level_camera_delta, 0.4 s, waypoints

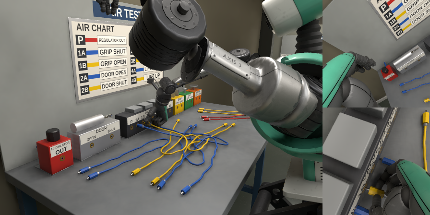R -68 369 1021, -65 73 -20, 40 56 72, 1, tips 15 35 105, 19 57 107, 7 45 62, -10 43 56, -22 42 51. L -84 -84 644, 0 100 0, 83 0 -56, 96, tips 15 12 123, 21 -106 124, 4 -106 125, -13 -107 122, -28 -104 102. Base. Camera 404, 0 27 96, 100 0 0

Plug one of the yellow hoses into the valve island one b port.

R487497506500500501499t505522486i505480486m500500500r500500500l500500500 L498501501500500500500 B500500500
